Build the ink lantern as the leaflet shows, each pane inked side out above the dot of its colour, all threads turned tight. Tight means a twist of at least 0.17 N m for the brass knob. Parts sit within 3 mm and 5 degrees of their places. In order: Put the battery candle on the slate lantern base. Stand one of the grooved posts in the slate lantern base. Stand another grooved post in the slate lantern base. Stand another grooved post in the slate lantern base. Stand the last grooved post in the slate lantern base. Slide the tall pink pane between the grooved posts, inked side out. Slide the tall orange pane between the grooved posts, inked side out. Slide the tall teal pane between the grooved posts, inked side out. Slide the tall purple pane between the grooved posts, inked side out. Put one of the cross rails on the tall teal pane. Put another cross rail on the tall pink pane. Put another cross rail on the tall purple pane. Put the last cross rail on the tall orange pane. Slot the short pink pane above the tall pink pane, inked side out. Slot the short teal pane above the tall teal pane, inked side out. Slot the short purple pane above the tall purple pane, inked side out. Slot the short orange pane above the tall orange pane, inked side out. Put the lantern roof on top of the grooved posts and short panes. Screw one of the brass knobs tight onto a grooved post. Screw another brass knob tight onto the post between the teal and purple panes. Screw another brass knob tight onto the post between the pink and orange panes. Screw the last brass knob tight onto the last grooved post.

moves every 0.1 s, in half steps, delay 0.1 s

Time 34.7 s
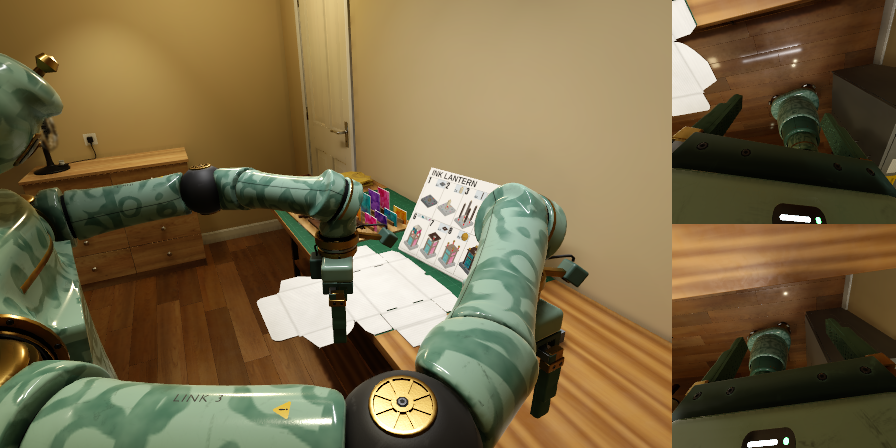C522 R548604356500600500547500412110e508559297 L497610402500600500497500400110e436559441

R498534499e508532497 L499536502e508528508
R497530501500500500500e508528497 L498530499e508526508
R498534499e508534497 L498534499499500502500e509530509
R500542500e509540495 L498540499e509534510
R500540500e509538495 L500540500e509534510
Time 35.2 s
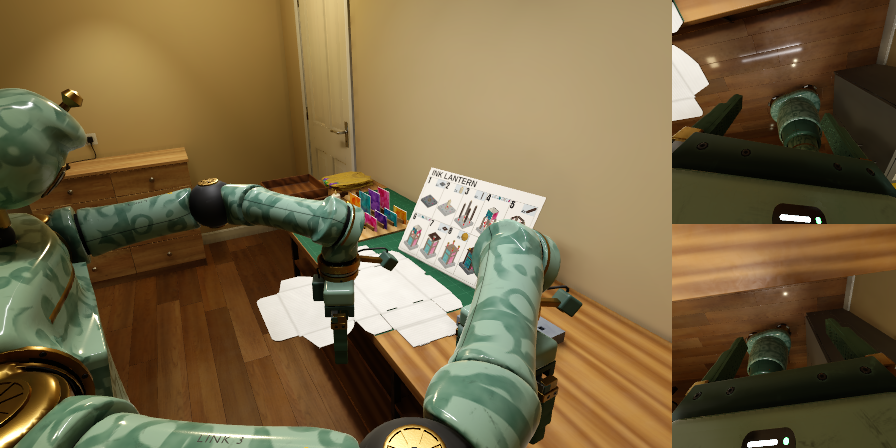C522 R548614356500600500547500412110e510569295 L497620403499600499497499400110e438567443

R498536499e508536497 L498536499e509532510
R498532499e509534495 L498534499e509528510
R498536499e509536495 L498536499e508528512
R498532499e509534495 L497532501501500498500e508522512
R498518499e507524494 L497518501e506512511
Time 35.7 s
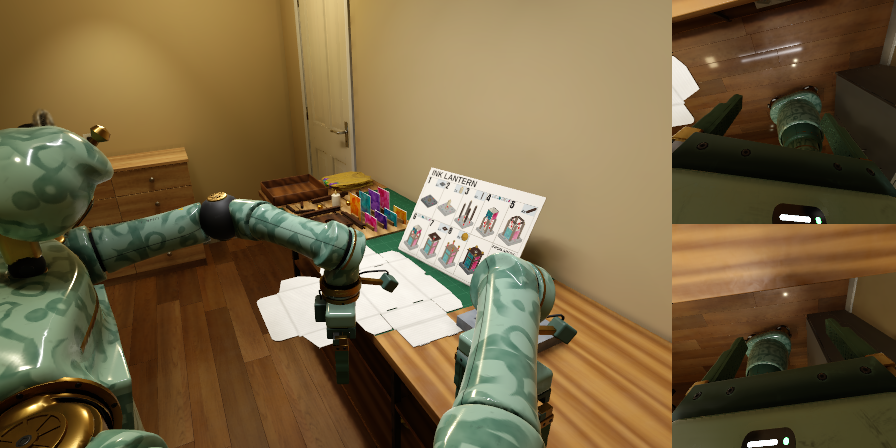C522 R548624356500600500547500412110e512578294 L497630403500600500497500400110e440575447

R496502498 Le505500504
hold
hold
hold
hold
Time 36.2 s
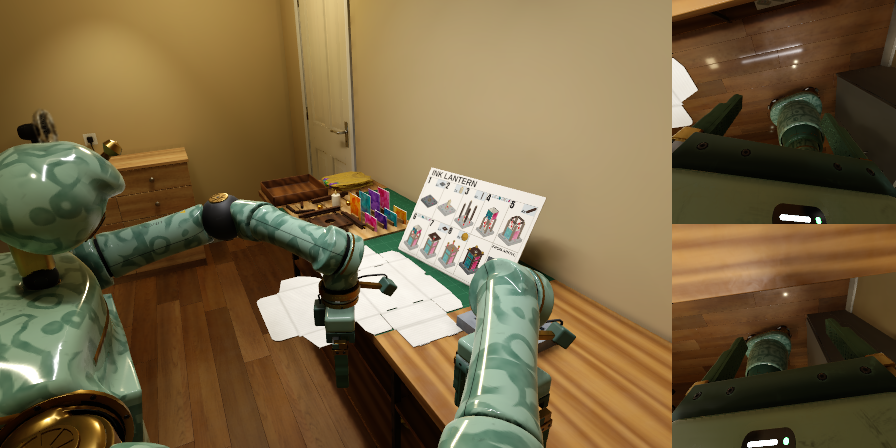C522 R548624356500600500547500412110e512579294 L497630402500600500497500400110e440575447

hold
B501501500
B502503501
L498500499 B503504502
B505506503
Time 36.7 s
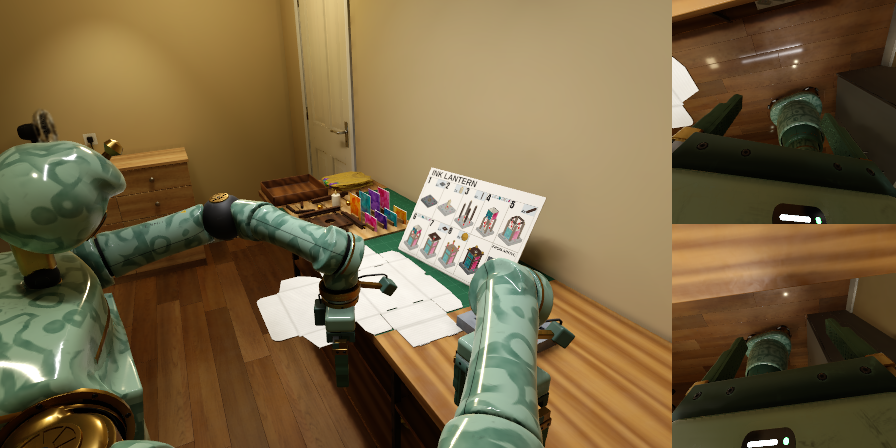C522 R548624358500600500547500412110e513579295 L497630404500600500497500400110e440575449

B506507503
B507509503
B508511504
B509512505
B510513505
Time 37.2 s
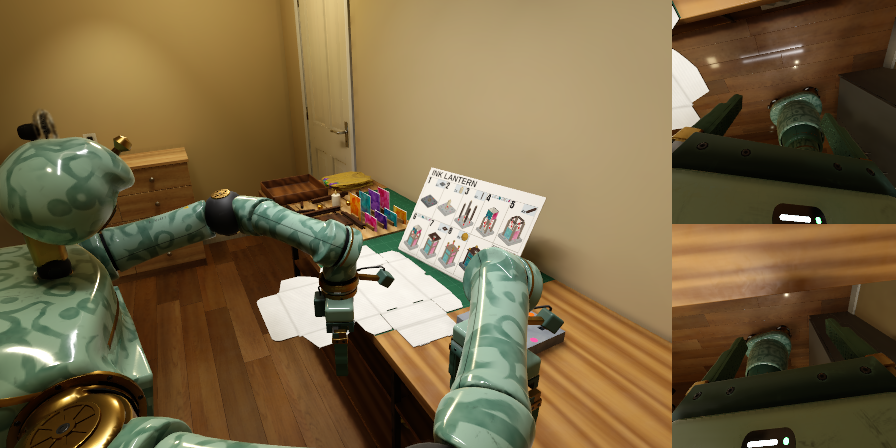C522 R548624367500600500548500412110e514579303 L496630412500600500498500400110e439575456

B512515506
B513517506
B514518507
B514519508
B515520508
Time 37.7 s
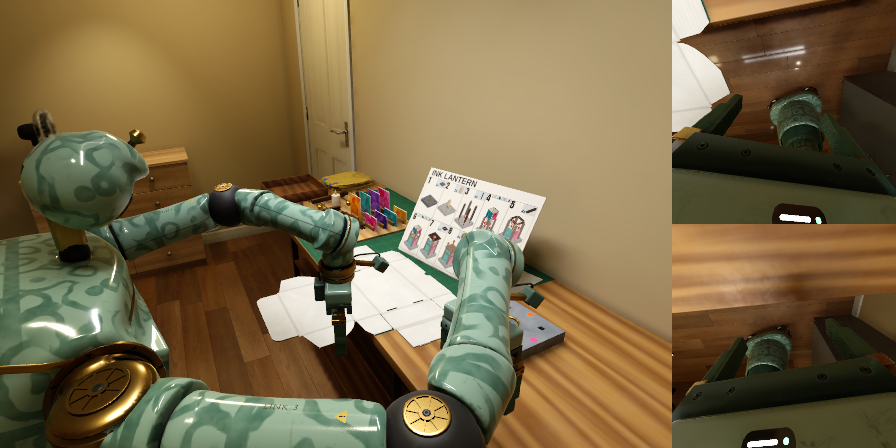C522 R548624382500600500550500414110e516579318 L496630426500600500501500400110e437575468

B517521508
B518523509
B518524510
B519525510
B520526510
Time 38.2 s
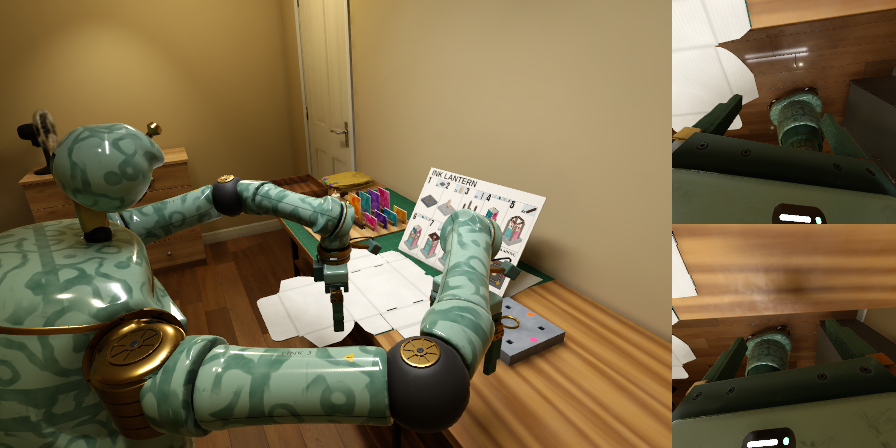C522 R548624403500600500553500415110e518579338 L494630445500600500504500400110e434575486

B520527510
B521527511
B522528511
B522529511
B522530511
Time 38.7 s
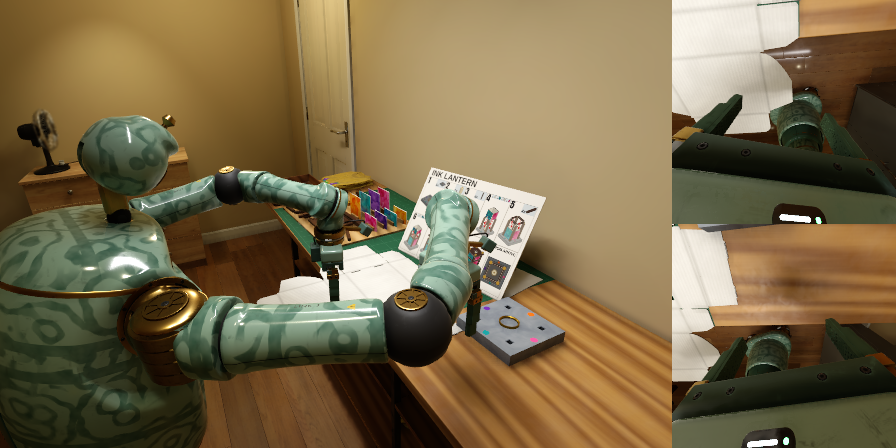C522 R547624428500600500557500418110e519579362 L492630468500600500508500400110e430575506

B523530512
B524531512
B524531512
B524532512
B524532513
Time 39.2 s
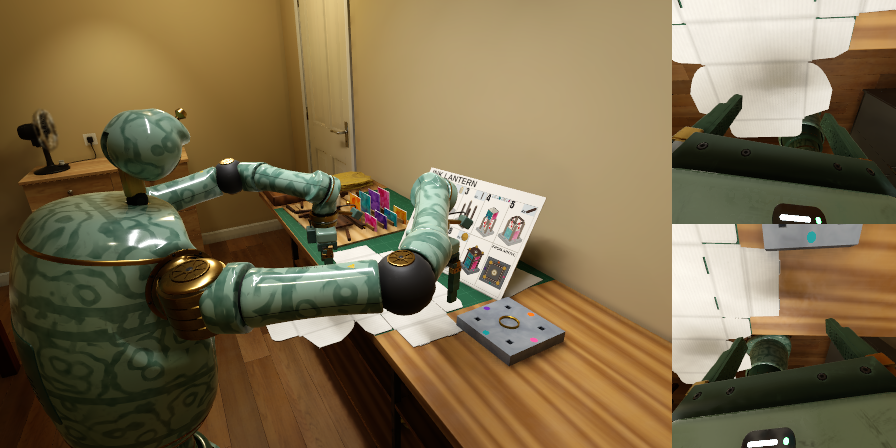C522 R544624458500600500561500420110e520579388 L487630496500600500513500401110e424575528

B524532513
B524531513
B524532512
B524532512
R498498499 B524531512
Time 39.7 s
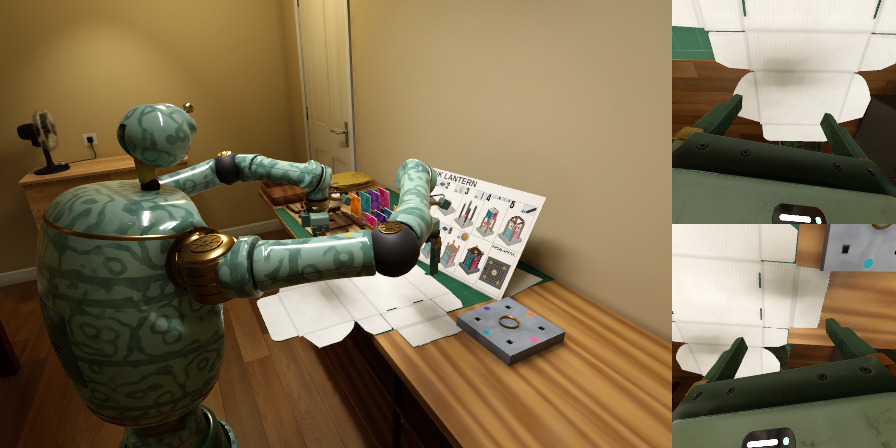C522 R541624484500600500564500423110e519579416 L482630519500600500517500401110e417575551

B524531512
B523531512
B523531512
B523530512
B523529512
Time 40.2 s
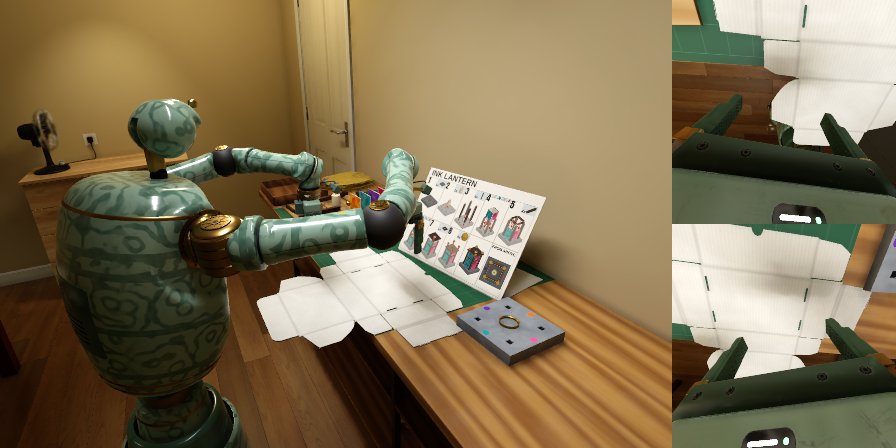C522 R536624512500600500567500426110e517579442 L475630544500600500521500402110e409575573

B522528511
B521528511
B521528511
B520526510
B519525510
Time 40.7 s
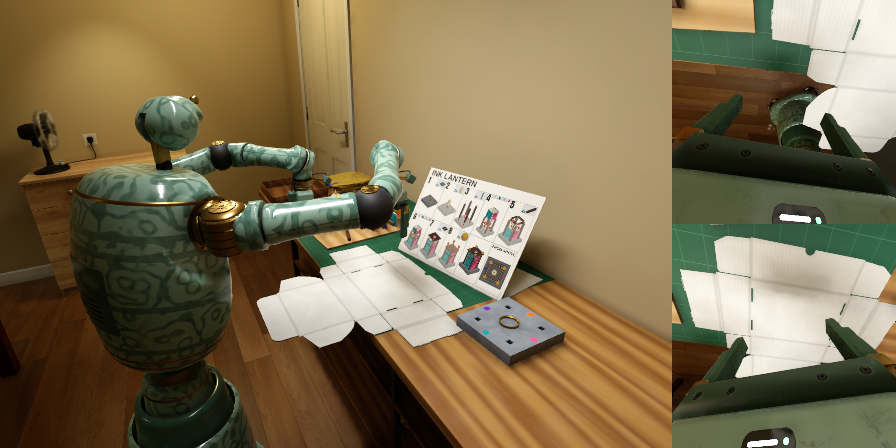C522 R530624536500600500570500429110e515579466 L469630566500600500525499403110e401575593

B518524510
L498498499 B518523509
B517522508
B516521508
B515520508
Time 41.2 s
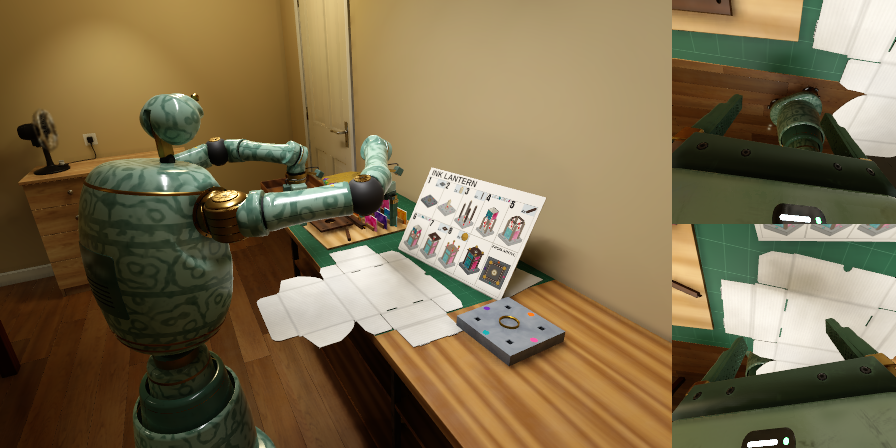C522 R525624558500600500573500431110e512579486 L462630585500600500529500404110e394575608

B514518507
B513517506
B512515506
B511514506
B510513505
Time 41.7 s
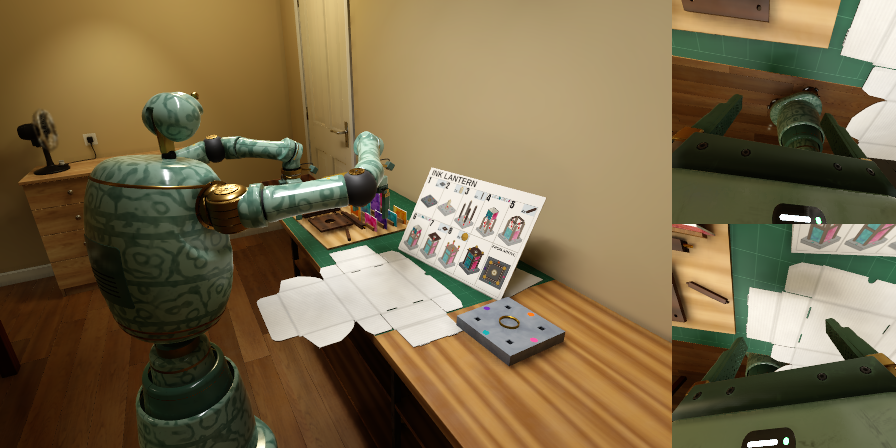C522 R521624571500600500574500433110e509579500 L458630597500600500531500405110e389575619

B509511504
B507509504
B506508503
B505507502
B504505502
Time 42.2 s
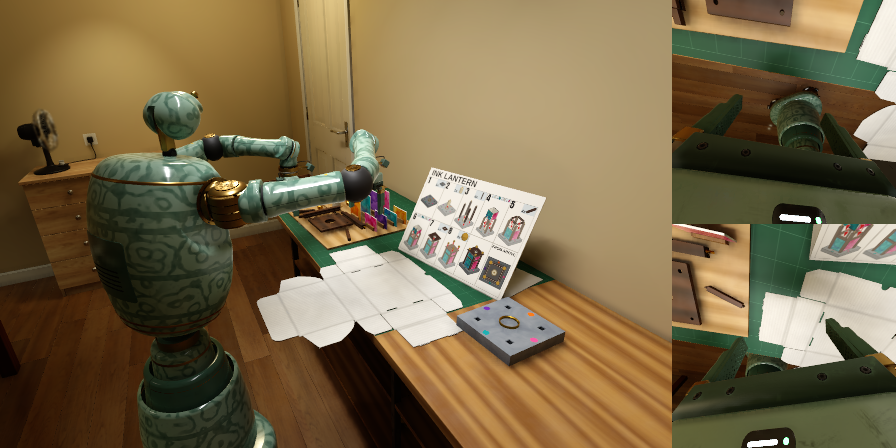C522 R518624579500600500575500434110e508579507 L455630604500600500532500405110e386575626

B502503502
hold
B501501500
B503500500
B504500501
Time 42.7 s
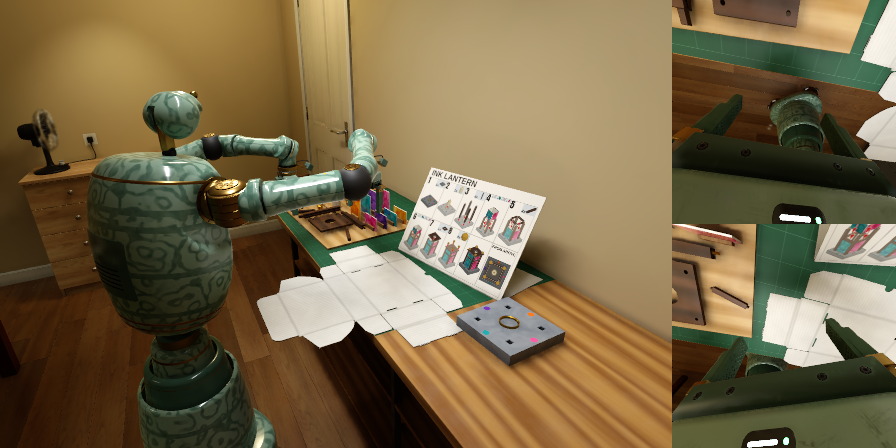C522 R518624580500600500575500434110e508579509 L454630605500600500532500405110e385575627

B506501502
B508501503
B511501504
B513501504
B514501504
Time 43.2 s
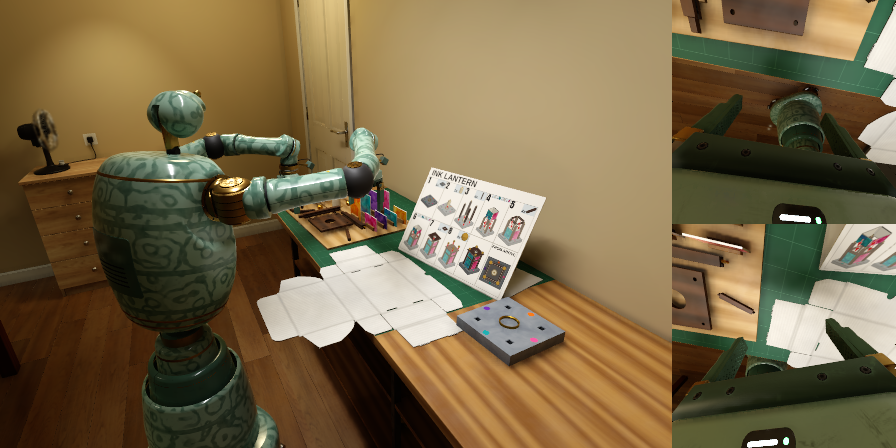C522 R520624586500600500576500435110e510579515 L456630611500600500533500406110e386575632

B516501505
B518502506
B519502506
B520502506
B521502507
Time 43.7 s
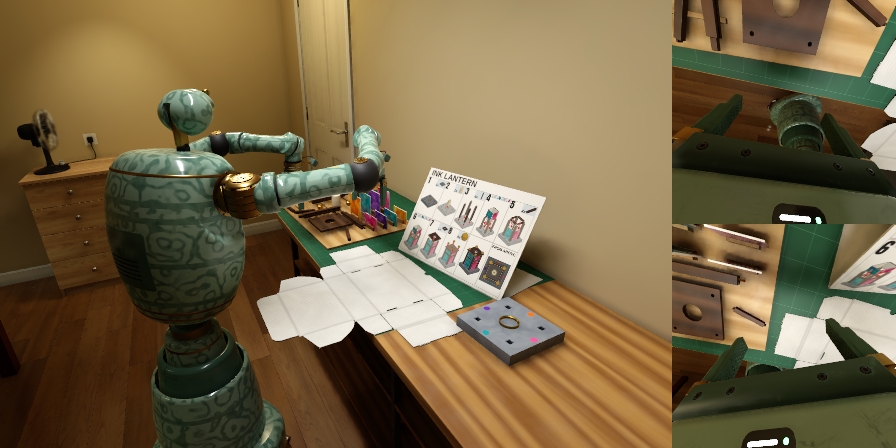C522 R523624598500600500577500437110e515579526 L459630621500600500535500406110e389575640

B522502507
B523502507
B523502507
B523502507
B523502508
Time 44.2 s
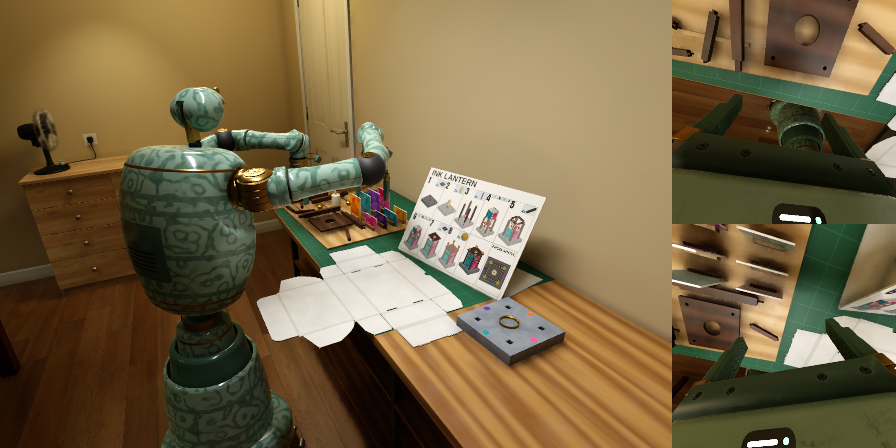C522 R527624612500600500579500439110e521579541 L462630634500600500538500407110e392575651

B523502508
B523502507
B522502507
B521502507
B520502506
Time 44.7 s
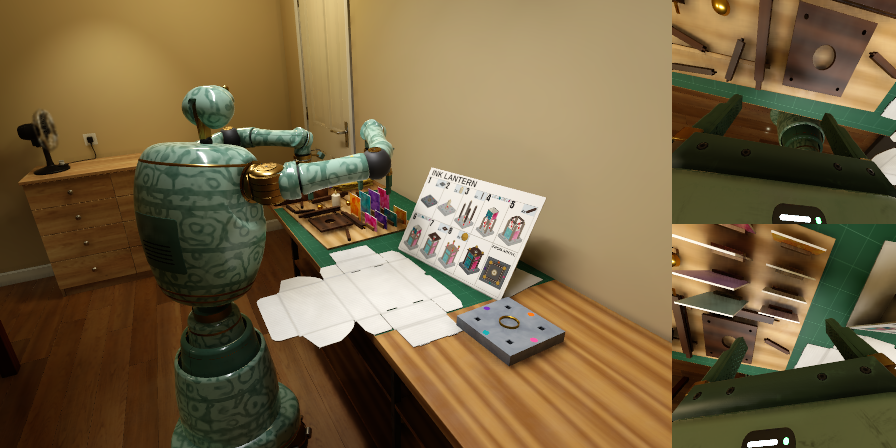C522 R531624627500600500581500441110e526579555 L465630646500600500540500409110e394575662

B519502506
B518502506
B516502505
B514501504
B513501504
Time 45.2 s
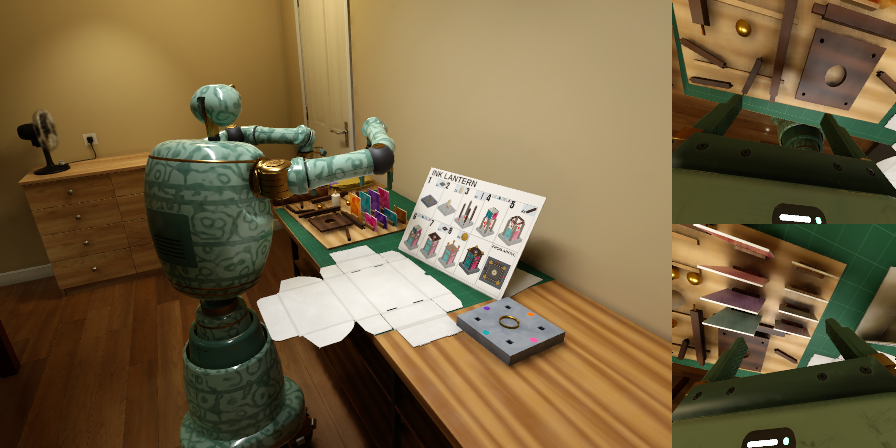C522 R533624638500600500582500442110e530579566 L467630656500600500542500409110e396575670

B511501503
B509501503
B506501502
B504500501
hold
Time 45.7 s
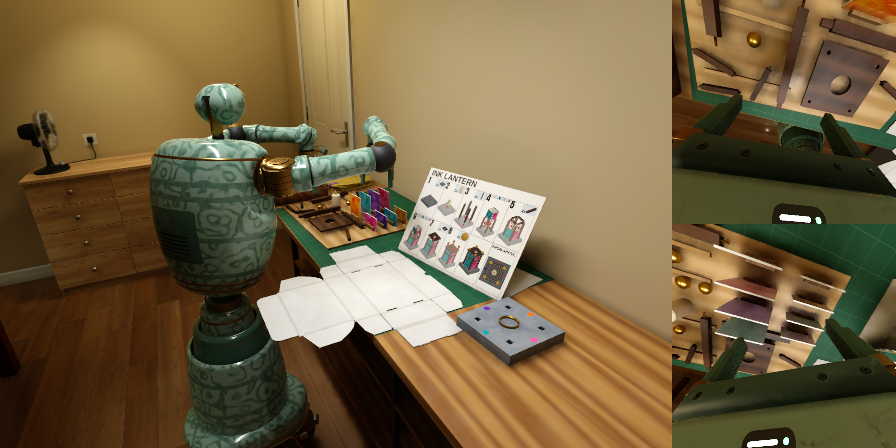C522 R534624643500600500582500443110e532579571 L468630661500600500543500410110e396575674

hold
hold
L515530506500500500460
L534564513501502498460
L541578516501502498460
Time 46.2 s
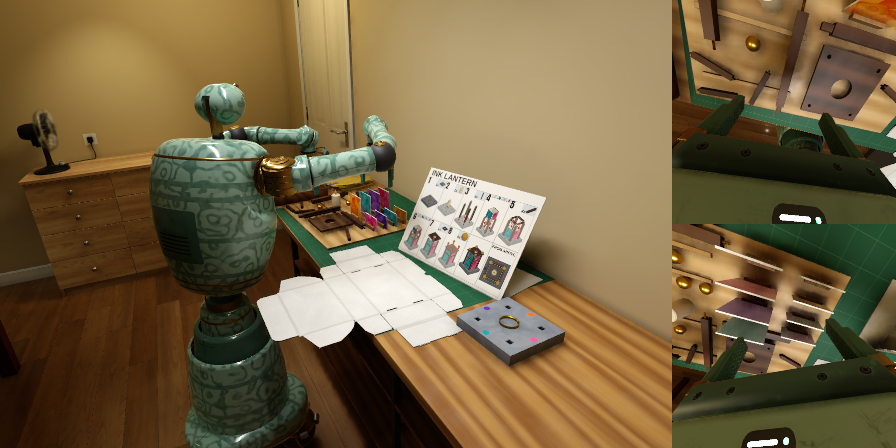C522 R534624643500600500582500443110e532579571 L471637662500600500543500410074e399579673

L539574515501500498460
L527554512501500498468
L518536508
L509516504
hold
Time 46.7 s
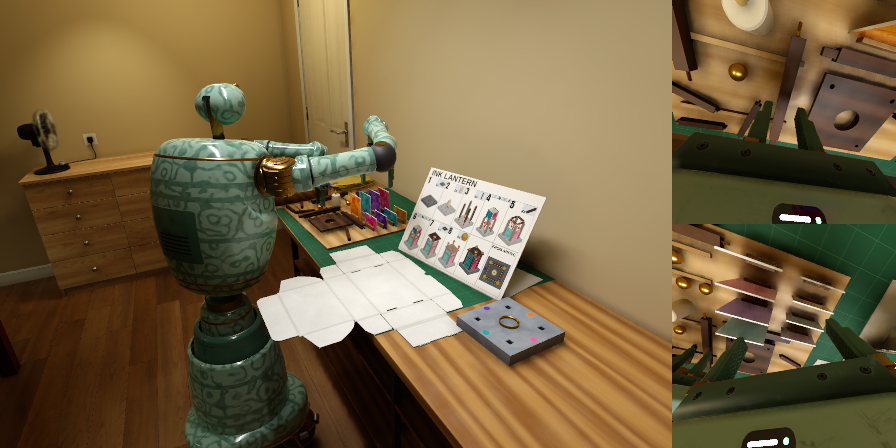C522 R534624643500600500582500443110e532579571 L478650665501600500542500409033e405589668

L500500500501500498500
hold
L498502499
L497512501
L497526501
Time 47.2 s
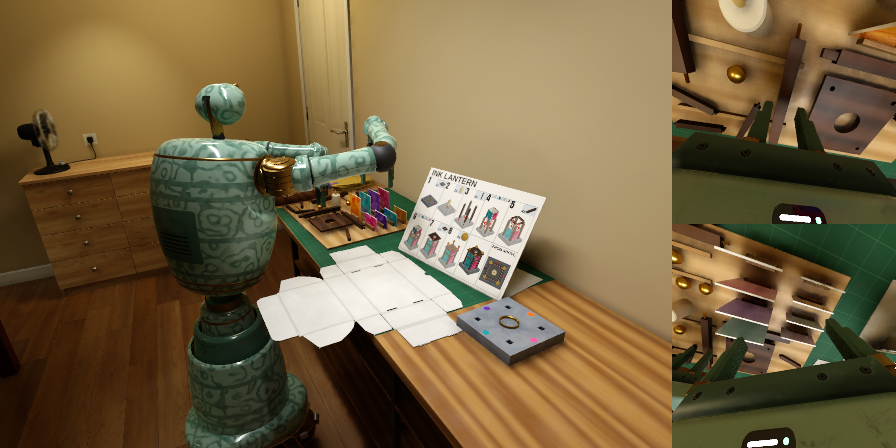C522 R534624643500600500582500443110e532579571 L478652665501600500542499409033e405590668

L499534502501502498500
L500536500
L500526500
L498518499
hold
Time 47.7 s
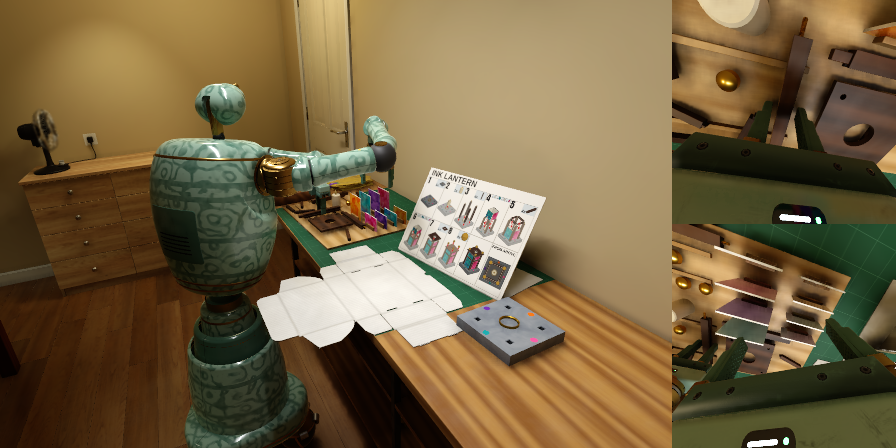C522 R534624643500600500582500443110e532579571 L478659666502600500541499409033e405595667

hold
hold
L500498500500500500468
hold
L499500497
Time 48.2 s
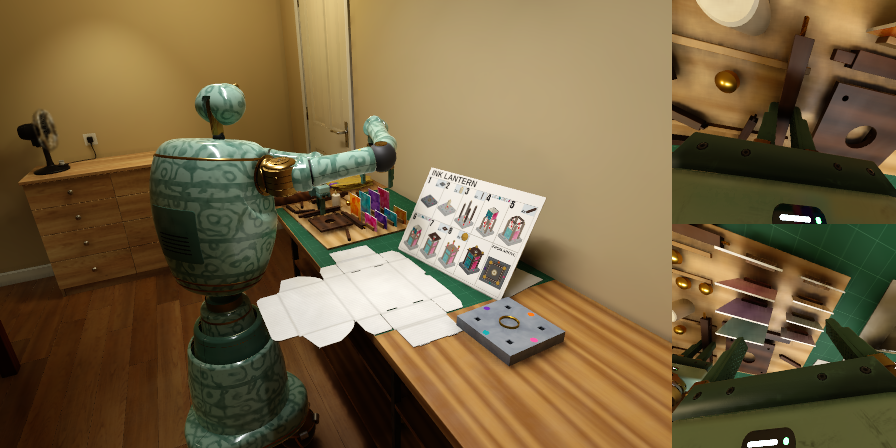C522 R534624643500600500582500443110e532579571 L478659666502600500541499409018e405595667

L499500497
hold
hold
R473506527500500500460 L486474502498506495500
R445514559500500500460 L469448506496512489500
R428518578501500498460 L446432513493522482500
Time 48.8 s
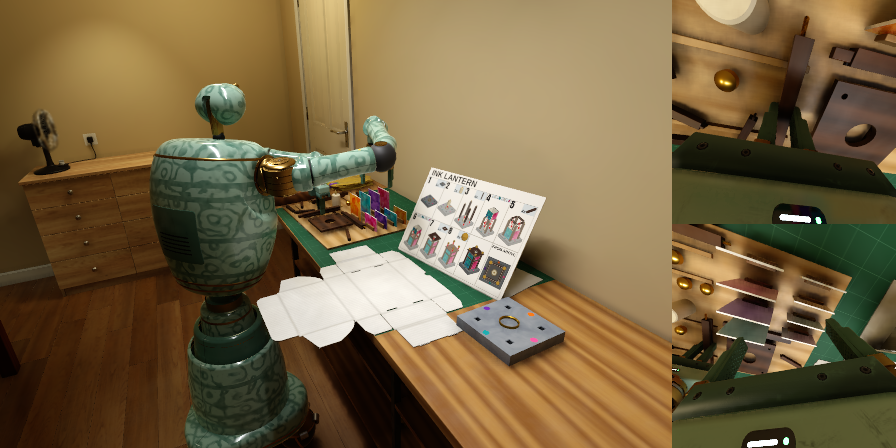C522 R531625647500600500582500443086e530579577 L476656666505600500539498408017e400592672

R424520582501502498485 L428428514491532476500
R423520580 L418426512491536472500
R421522583501500498500 L414424512491538470500
R423520584 L413426514491540470500
R424520582 L413426514491540470500
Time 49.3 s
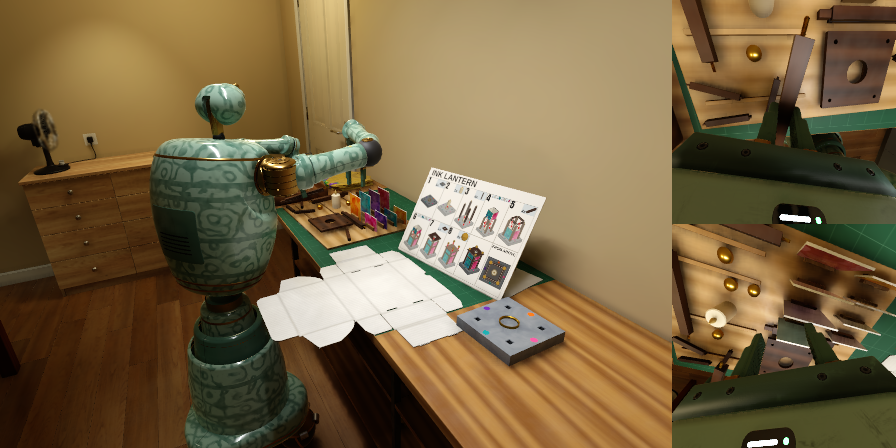C522 R511631669501600499582499443056e518581600 L457637670528595489508486401017e367590688

R428520578503500499500 L413424514495538467500
R434518569 L413424514498536464500
R450512552 L411424513501534463500
R468506534 L411424513501534463500
R486502516503502499500 L418426512502534466500
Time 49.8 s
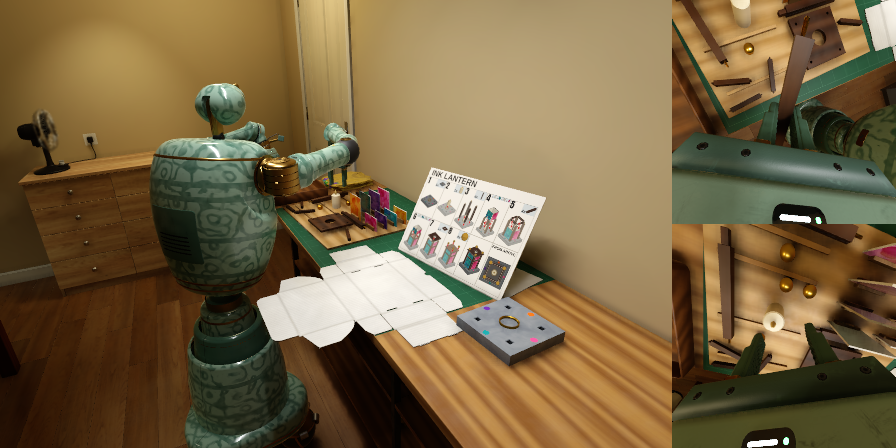C522 R495636687501600499582499443056e503583616 L433617674550583476471489405017e334593688

L425432511501530468500
R501500498501500498500 L444448508501522474500
L463466505501514483500
L481484503501508492500
L494494499
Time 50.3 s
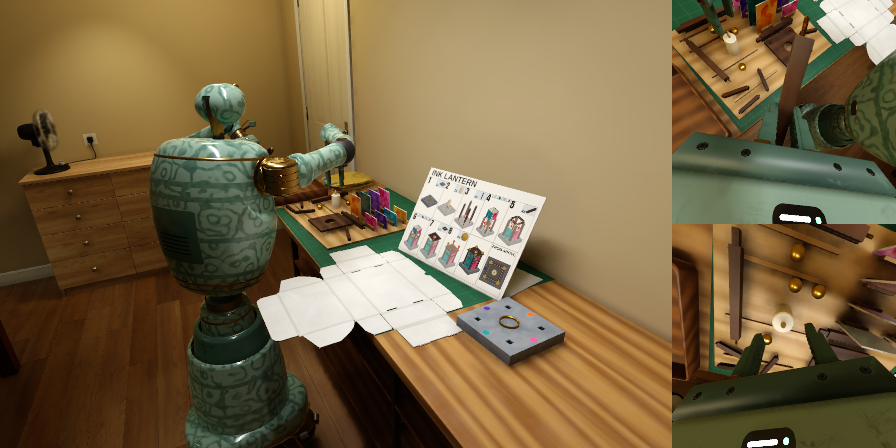C522 R493636688502600500582498442056e502583616 L418603677562571466451500413017e319594683

hold
R500498500
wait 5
R501498498
hold
hold
hold
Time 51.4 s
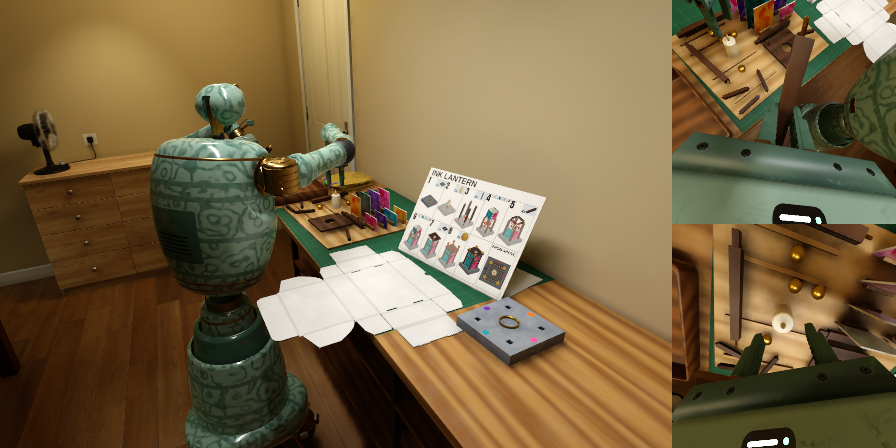C522 R494636688502600500582498442056e502583616 L418603677562571466451500413017e319594683

R498518499501498503500
R498540499
R498554499
R500556500
R500556500
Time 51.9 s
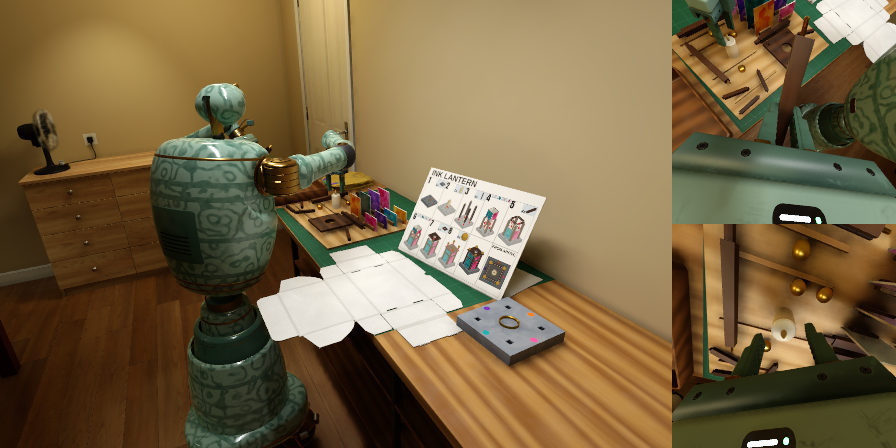C522 R493646688501600500582499443056e502589616 L418603677562571466451500413017e319594683

R499552497
R499538497502500501500
R500524500
R500510500
hold
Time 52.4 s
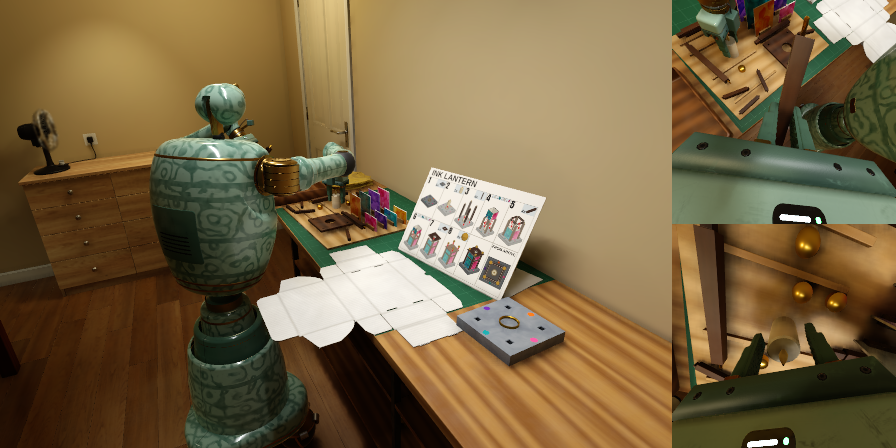C522 R493655688501600501582500443056e501595616 L418603677562571466451500413017e319594683

hold
hold
R501500498500500500460
R501500498500500500460
R500500500500500500460
R500498500500500500490
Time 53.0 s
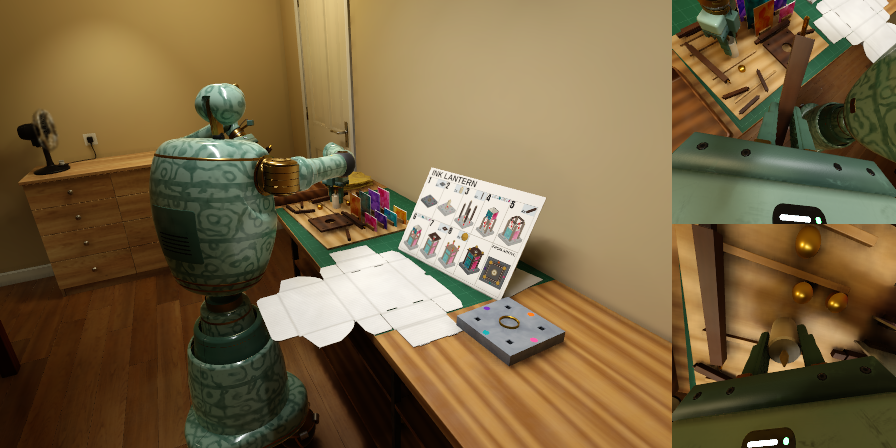C522 R494655688501600501582500443037e501595616 L418603677562571466451500413017e319594683

R498498499500500500490
R498498499500500500490
hold
hold
R501500498
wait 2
R500464500
R500428500
R501398498
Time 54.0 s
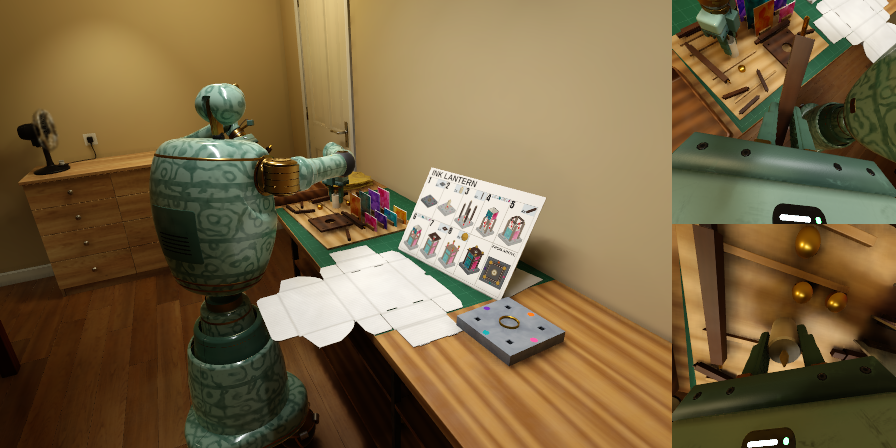C522 R494648688501600501582500443037e502591616 L418603677562571465451500413017e319594683

R499390497
R503388493
R507398484
R520426461
R533458436 L501498498
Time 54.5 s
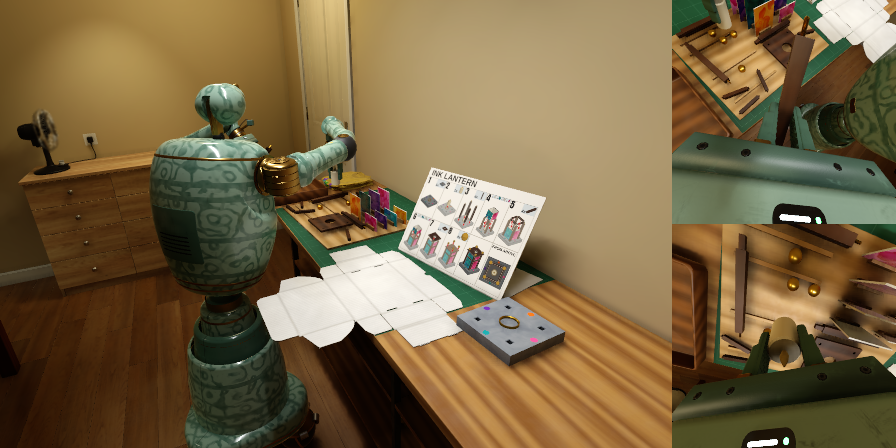C522 R495624686501600501582500443037e506577612 L418603677562571465451500413017e319594683

R547486414
R554504399
R554512393
R555512391
R555512391
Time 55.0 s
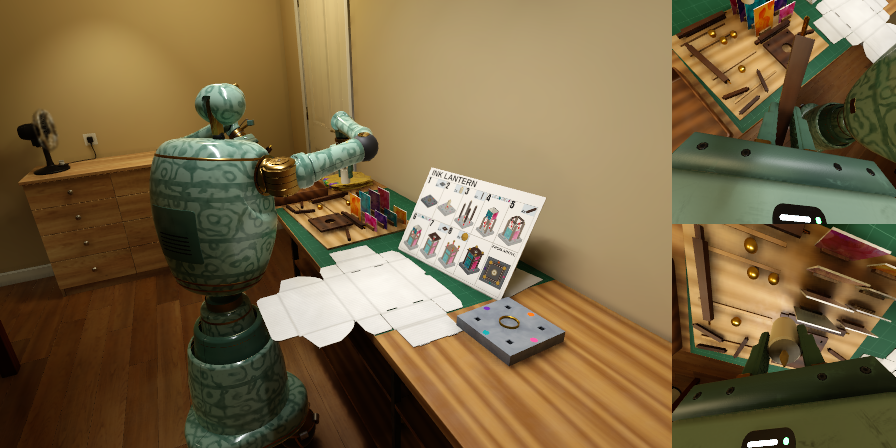C522 R507622662501600502582500443037e525577588 L418603677562571466451500413017e319594683

R555512391
R555512391
R556512394
R555514395497500503500
R551514400
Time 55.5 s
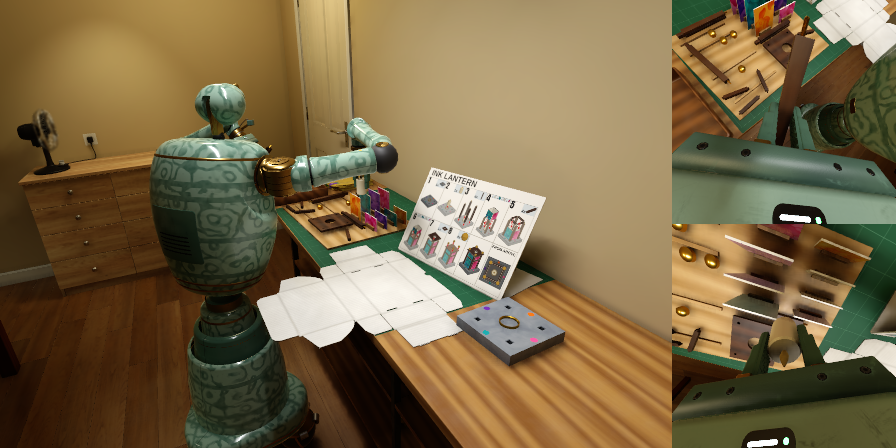C522 R524625631500600501582501443037e534580559 L418603677562571466451500413017e319594683

R542520416
R532526438
R519528462
R507520484
R500510496
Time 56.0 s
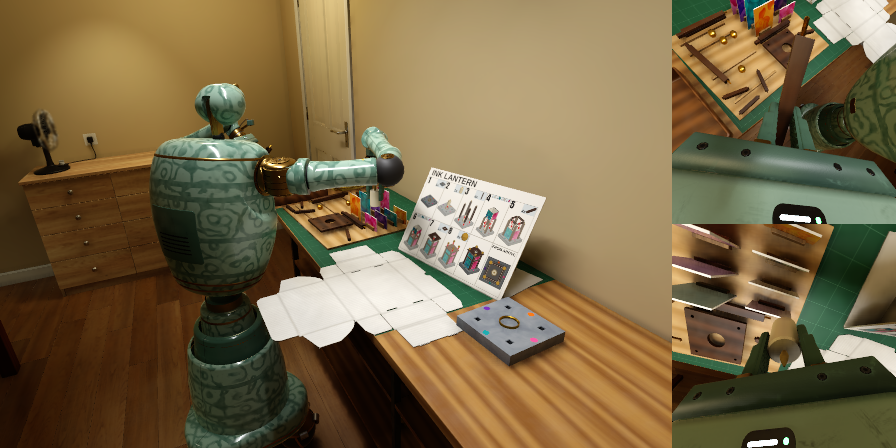C522 R531631617500600500582501443037e534583545 L418603677562571466451500413017e319594683

hold
R500500500
hold
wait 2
B498500500
B492499500
